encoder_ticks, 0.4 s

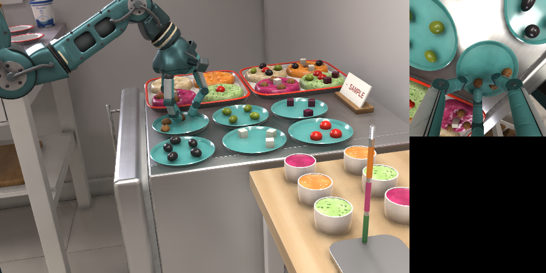R joints -32 5 110 -11 -77 -164, 415 188 874, 0 0 -100, -97 -26 0, 25, tips 0 -21 153, 18 10 152, -18 10 152. Torso joints 727. Base. Camera 601 -752 1235, -14 90 -41, 99 11 -8
1679,2103,3305,1918,1175,185,25,0,-21,153,18,10,152,-18,10,152,727,0,0,2048

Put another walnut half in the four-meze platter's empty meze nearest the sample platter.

1675,2100,3299,1914,1183,190,25,0,-21,153,18,11,152,-18,10,152,727,0,0,2048
